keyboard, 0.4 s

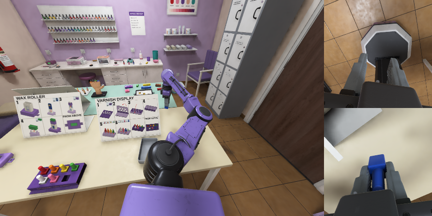R 37 475 687, 0 100 0, 24 0 97, 27. L -287 512 -109, 0 100 0, 35 0 94, 36. Base. Head -85 37. Camera 1463, 0 60 80, 100 0 0

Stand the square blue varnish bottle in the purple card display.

R> a17 r72 s30 e9 x9
